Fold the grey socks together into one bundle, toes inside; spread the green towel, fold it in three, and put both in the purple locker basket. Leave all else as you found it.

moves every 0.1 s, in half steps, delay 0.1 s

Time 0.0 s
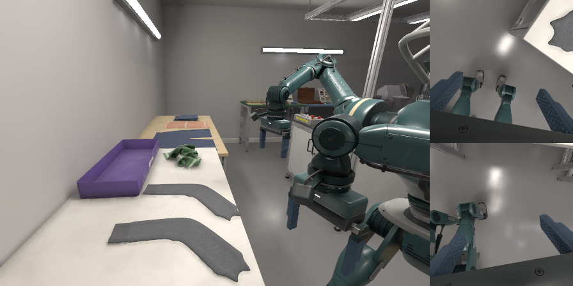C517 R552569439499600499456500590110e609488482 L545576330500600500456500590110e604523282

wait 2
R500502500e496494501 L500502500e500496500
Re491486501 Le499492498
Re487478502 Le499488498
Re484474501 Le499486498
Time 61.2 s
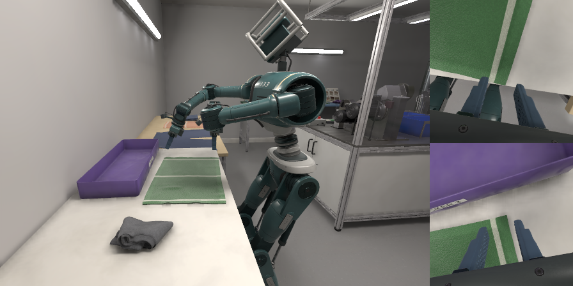C517 R434589514458591498496500600039e488521582 L497591517500600500496500600039e495536441

R500504500 L500504500
R499520498e498500497 L501520502
R499540498500498500500 L503540501e504514502
R498554497 L503554501500498500500e507518503
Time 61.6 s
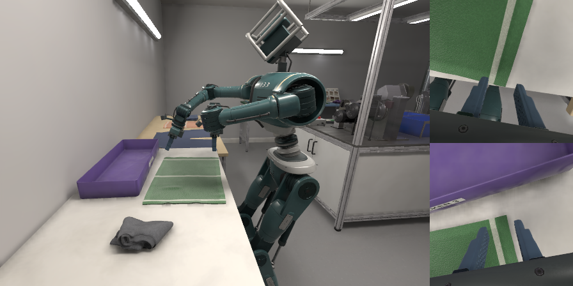C517 R434592514458591498495500600039e488522581 L497594517500600500496500600039e496537441

R499558498500498500500 L502558503
R500554500 L502554503
R500540500 L500540500
R502522499 L500522500500498500500
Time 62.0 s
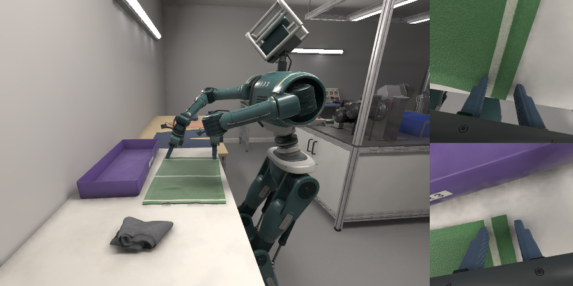C517 R433605514458591498494500600039e487528578 L497606517500600500495500600039e498543442

R500508500
hold
hold
R500506500502500499461 L500508500502500499461
hold
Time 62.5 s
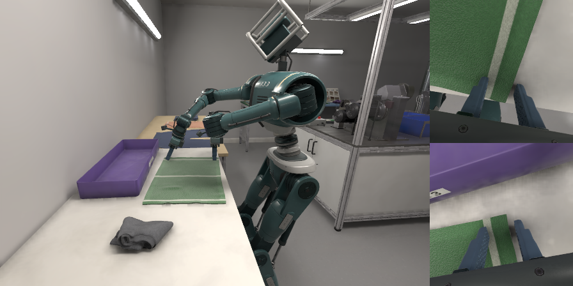C517 R433605514457590497494500600038e487528578 L497606517499600499494501600039e498543443

R499508503
hold
hold
hold
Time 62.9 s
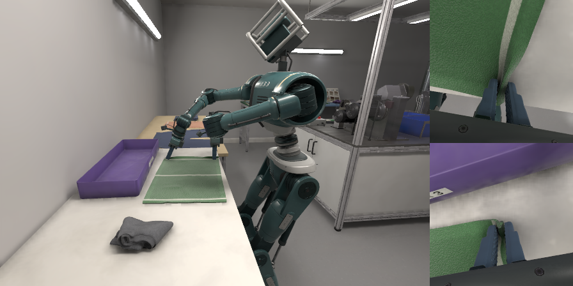C517 R433605513457590497494500600005e487528578 L497606517500600499494501600006e498543443

hold
hold
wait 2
R500492500 L500494493
R500474493 L500476486
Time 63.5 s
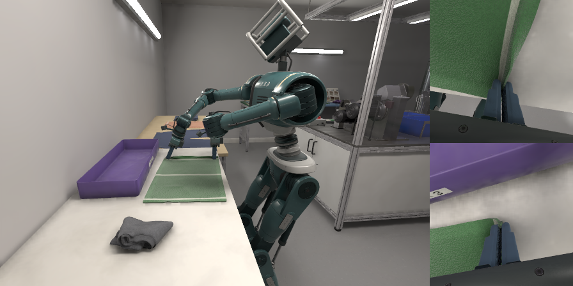C517 R433604513457590497494500600004e487528578 L497606517500600500494500600004e497543442

R500452478 L500454478
R502436467500500500500 L501436470
R502432453 L503432454
R503438440 L505436439e489464440
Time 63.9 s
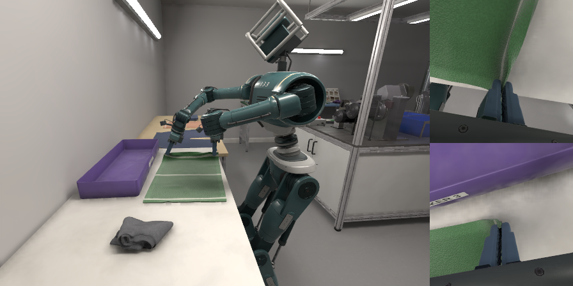C517 R434596509458591498494500600004e486524577 L498597513500600500494500600004e496540437

R501448427 L505448425e494470427
R502460417 L504460417e500474418
R503474411 L504472413e508484415
R504484410 L504484410e516492412
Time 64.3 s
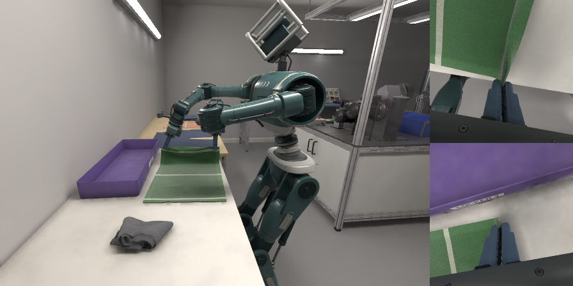C517 R434584494458591498494500600004e482520565 L498586498499600500494499600004e495533422

R503498408 L506500409e523498409
R503514411 L506514412
R504528420 L504528420
R503534433e502518428 L503534430
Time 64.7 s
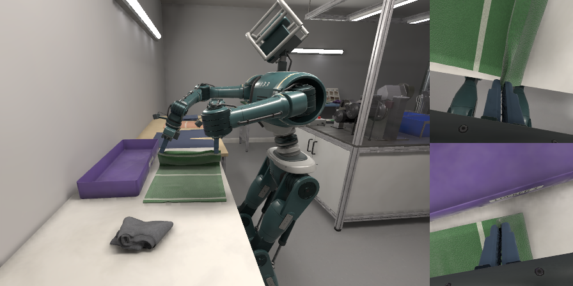C517 R435584475458591498494500600004e479521547 L499585478499600500494500600004e499532403

R502538446 L504538445
R503540457 L504540459
R500546468 L503546469
R500546476 L501546473
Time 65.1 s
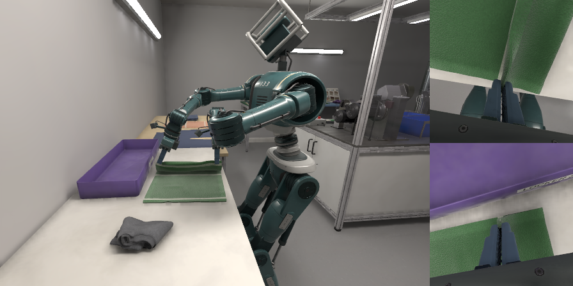C517 R436592462458591498494500600004e480526534 L500593466500600500494500600004e506535391

R501542480 L500542478
R500532483500500500536 L499534484500500500536
R500518490 L500520490
R501506497
